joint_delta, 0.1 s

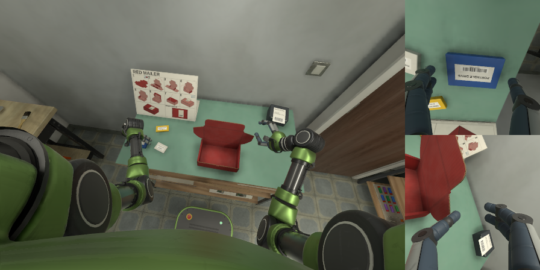R joints 16 -1 115 35 -108 -17, 551 -194 261, 75 49 -45, 61 -22 77, 43, tips 0 -31 146, 12 29 147, -12 30 147. L joints 27 9 77 -36 -64 -105, 496 486 38, 12 0 -99, 1 100 0, 126, tips 0 75 145, 12 -74 146, -12 -74 146. Torso joints 796. Base. Camera 99 12 935, 48 8 -87, 17 -99 0

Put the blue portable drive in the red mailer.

R500500500500500500501t500500500i500500500m500500500 L501506461490528522500t500499500i500500500m500500500 B500500500
